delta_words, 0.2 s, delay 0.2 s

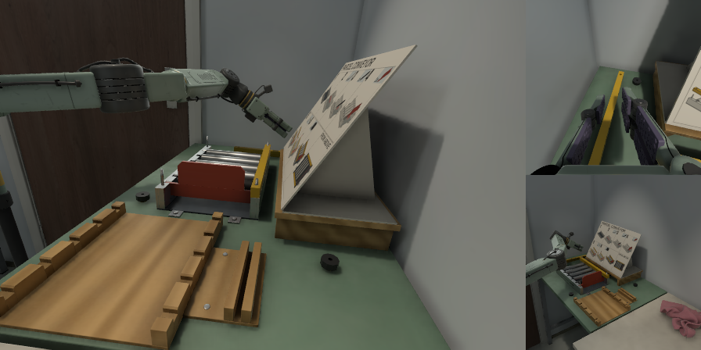R 84 166 894, 82 56 9, 13 -2 -99, 28. Base. Camera 268, 3 36 93, 100 -7 0

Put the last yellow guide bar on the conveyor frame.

R right 9 down 33 away 13 cw 14 tipright 3 B500500500
